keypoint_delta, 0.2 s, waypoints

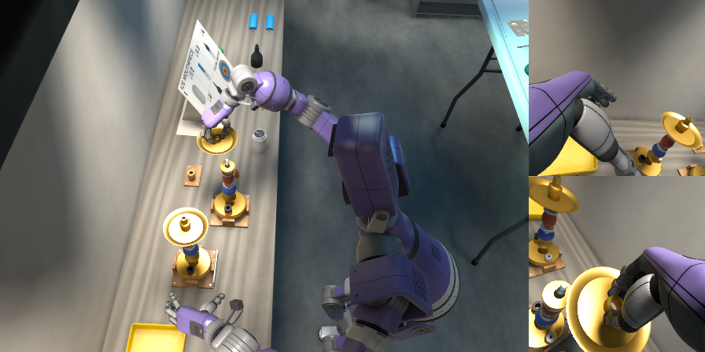R -130 1184 1021, 0 100 0, -89 0 -45, 19, tips 16 29 124, 24 63 125, 7 64 125, -10 43 56. L -144 1119 454, -2 64 77, 100 0 3, 96, tips 15 12 123, 21 -106 124, 4 -106 125, -13 -107 122. Base. Camera 1522, 1 81 59, 100 -2 0

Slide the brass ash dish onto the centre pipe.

R511500477489500492515500506t502519494i499492498m499489495r500500500 L500500500 B500500500
